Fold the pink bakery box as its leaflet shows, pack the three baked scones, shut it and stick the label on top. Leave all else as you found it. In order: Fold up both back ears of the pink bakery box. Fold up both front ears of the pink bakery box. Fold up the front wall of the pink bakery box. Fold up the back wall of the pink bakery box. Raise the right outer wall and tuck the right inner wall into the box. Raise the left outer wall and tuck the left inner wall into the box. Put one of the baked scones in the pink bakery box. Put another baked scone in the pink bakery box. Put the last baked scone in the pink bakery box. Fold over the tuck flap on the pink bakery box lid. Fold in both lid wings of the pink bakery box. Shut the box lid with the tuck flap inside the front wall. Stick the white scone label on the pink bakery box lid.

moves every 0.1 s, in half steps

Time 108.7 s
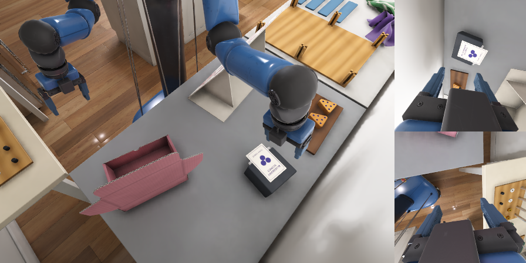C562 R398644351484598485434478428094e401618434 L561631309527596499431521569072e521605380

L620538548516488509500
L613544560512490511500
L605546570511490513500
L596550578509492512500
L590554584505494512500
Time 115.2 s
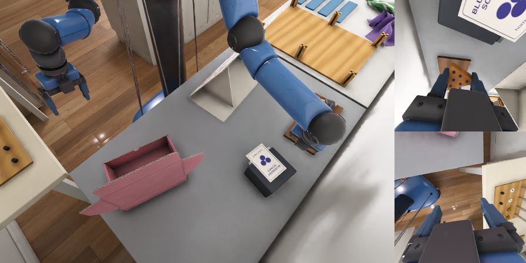C562 R398644351484598485434478428094e401618434 L584661328524591534425495566051e534600378

L401456427504510484500
L396456431503512483500
L392456443500514484500
L388458454495514485500
L381462473491516488500
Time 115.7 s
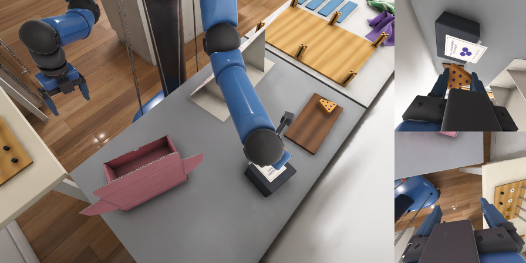C562 R398644351484598485434478428094e401618434 L554649312542586529434507575050e517601373

L378470492487520490500
L378482515482522495500
L377492533479522500500
L379506546480522507500
L382518550481522512500
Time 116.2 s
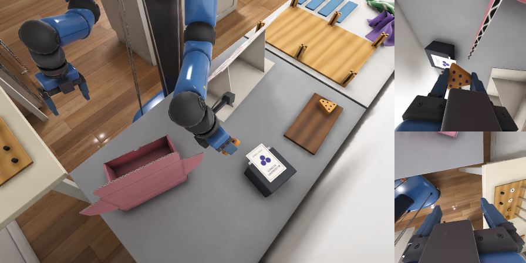C562 R398644351484598485434478428094e401618434 L520647319546589504451522585050e502612391

L379528541484522521500
L376532528486518524500
L373534508490516529500
L371534488494514531500
L372532470498510531500
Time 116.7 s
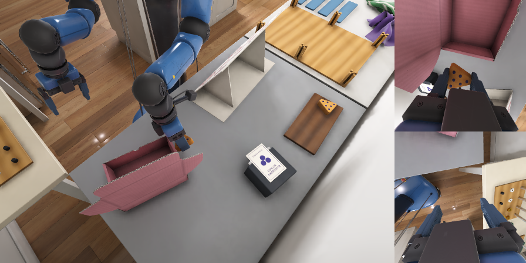C562 R398644352484598485434478428094e401618434 L485655322523597488460521589050e498616403

L375530456500506532500
L387528444504502533500
L398524441508498530500
L422522451510496527500
L451522465512494523500
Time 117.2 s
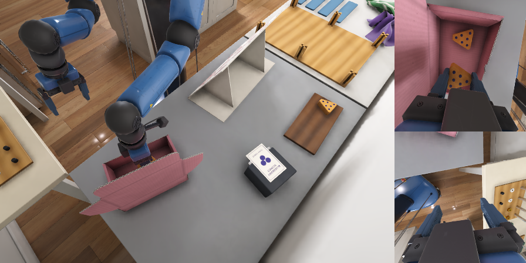C562 R398644351484598485434478428094e401618434 L459662310500600494457506590050e490609388

L479514481
L495504493501498505500
hold
hold
hold
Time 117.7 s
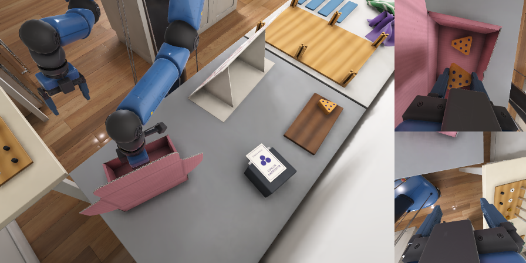C562 R398644352484598485434478428094e401618434 L456664308494600497455500589050e489607384

hold
L504520498
L505542496
L506556494
L506562494
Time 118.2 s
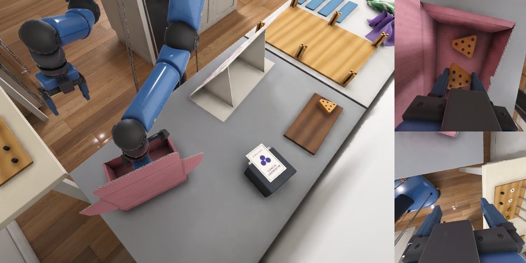C562 R398644351484598485434478428094e401618434 L457674307494600497455500589050e489606383

L505560496
L502552497
L500540500
L502528501
L500518500
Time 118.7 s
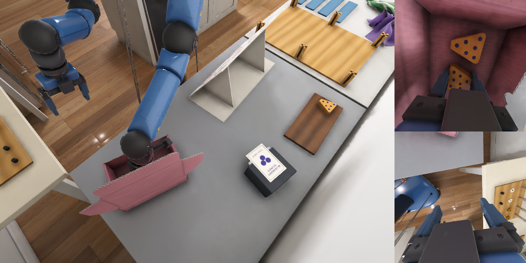C562 R398644351484598485434478428094e401618434 L458686306494600497455500589050e488604380

L500514500
hold
hold
L500500500500498500500
hold
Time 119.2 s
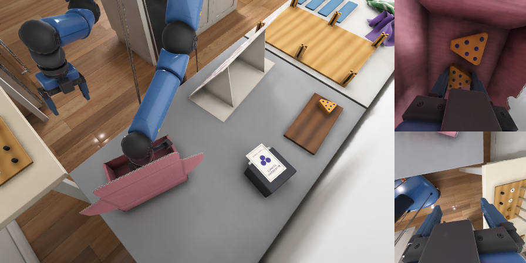C562 R398644351484598485434478428094e401618434 L458687306494600497454500589050e488604379

L500500500500500500522
hold
hold
hold
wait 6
L501500503
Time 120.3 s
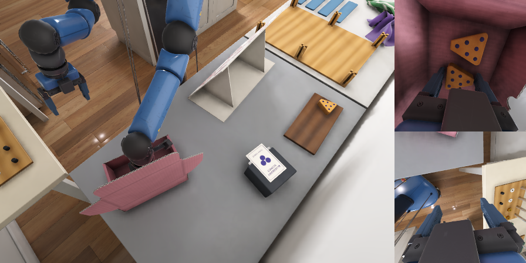C562 R398644351484598485434478428094e401618434 L457687306494600497454500589072e488604379

hold
hold
hold
L500482500
L499462502
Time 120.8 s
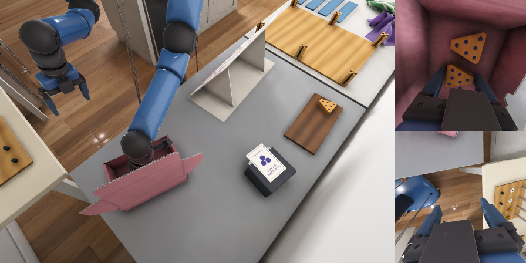C562 R398644351484598485434478428094e401618434 L458685306494600497454500589072e488605380

L498440503
L499420506498502499500
L503404511493506496500
L509394517487508495500
L529392526479512488500
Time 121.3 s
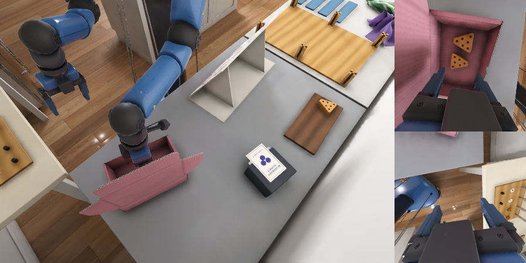C562 R398644351484598485434478428094e401618434 L459660309497599489459509591072e491609388

L552396534475514483500
L574406536477510480500
L590416531481504480500
L602426519486498480500
L612436509490494481500
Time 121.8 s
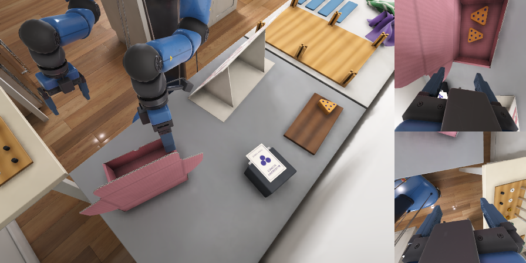C562 R398644352484598485434478428094e401618434 L482636317513595471467532589072e497615402

L619450497495492481500
L621460486500488484500
L625470479504486486500
L628480474508486486500
L629490472512484491500
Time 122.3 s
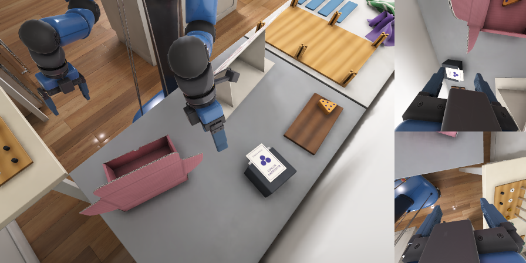C562 R398644351484598485434478428094e401618434 L516627312528593476461534586072e503614397

L629496472513482494500
L630504478516482496500
L630510487518484497500
L628518498519484499500
L628524509520484502500
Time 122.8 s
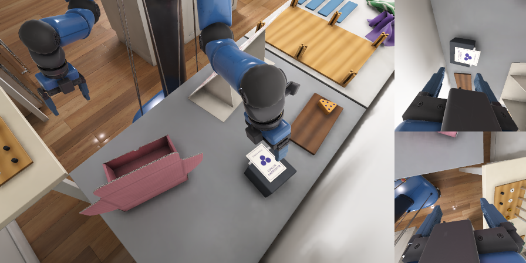C562 R398644351484598485434478428094e401618434 L551630308532595496448521583072e514608383

L625526523520484505500
L622530536519486506500
L617534549517488507500
L610536561515488506500
L604536569512490507500
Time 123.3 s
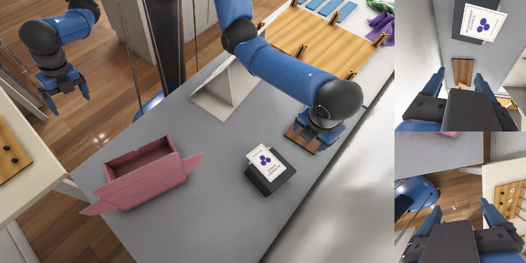C562 R398644351484598485434478428094e401618434 L583639321524596516437503578072e530602379

L597536576509490508500
L591538582508492507500
L587538585505494507500
L584540587505494507500
L579540591502494508500
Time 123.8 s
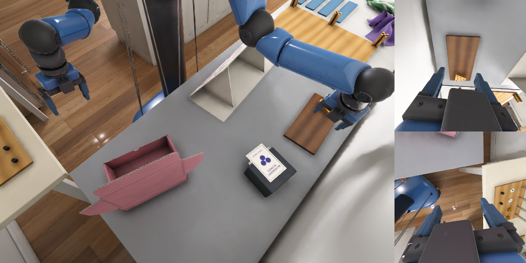C562 R398644351484598485434478428094e401618434 L608650344515596523432493573072e542601386

L575542594498496508500
L572546592496498507500
L567548592492498507500
L562550589489500507500
L551548576485500505500
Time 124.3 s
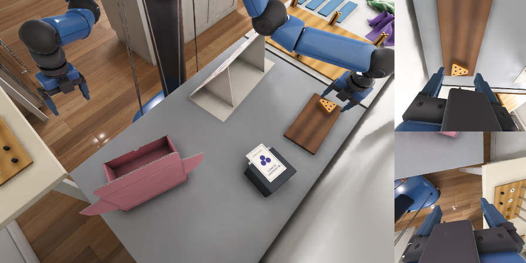C562 R398644351484598485434478428094e401618434 L627664369507598516432493573072e553600397

L538544559484500504500
L525540540484502504500
L517532523485502503500
L507518511490502501500
hold
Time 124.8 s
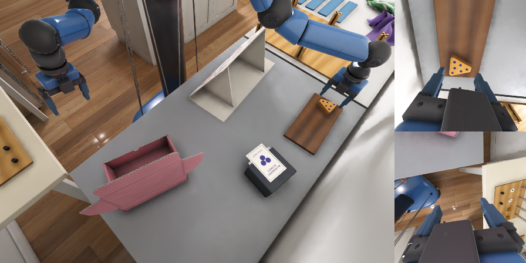C562 R398644351484598485434478428094e401618434 L632672377503600504433500574072e557599404

hold
hold
hold
L498518499
L497536501499500497500
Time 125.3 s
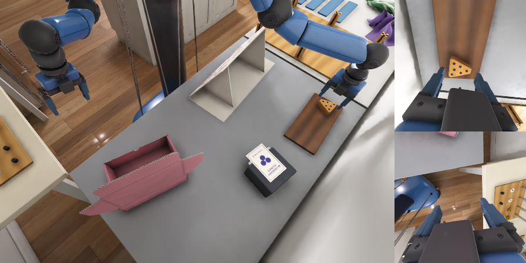C562 R398644351484598485434478428094e401618434 L632675377504600504433500574072e558599404

L499544502
L499542502
L500534500
L500526500
L500514500
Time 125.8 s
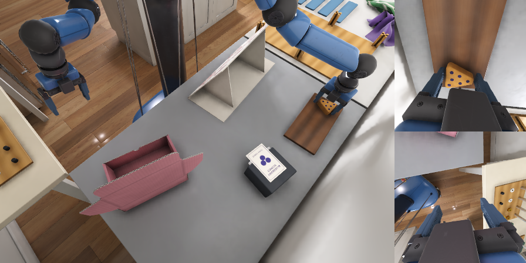C562 R398644351484598485434478428094e401618434 L632685377505600503433501574072e560597403

hold
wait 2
L500498500500500500497
hold
L500500500
hold
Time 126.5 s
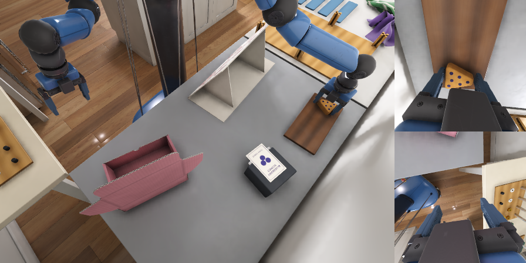C562 R398644351484598485434478428094e401618434 L632685377505600503433501574069e560597403

hold
L500498500500500500497
hold
L499500502500500500497
hold
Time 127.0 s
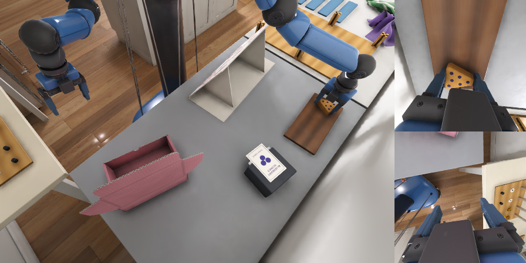C562 R398644351484598485434478428094e401618434 L632685377505600503433501574063e560597403

L500500500500500500497
hold
L500500500500500500497
hold
hold
L500500500500500500497
